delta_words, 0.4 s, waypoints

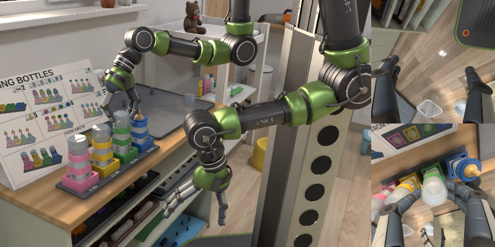R -176 437 1000, 0 100 0, 73 0 68, 42, tips 0 -29 144, 12 30 147, -12 31 146. L 51 569 711, -30 95 -5, 94 30 16, 126, tips 0 75 145, 12 -74 147, -12 -74 147. Base. Camera 592, 2 41 91, 100 -5 0

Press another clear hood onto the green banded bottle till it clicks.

R down 12 tipaway 0 close 15t500520494i500483496m500483496 L left 1 B500500500
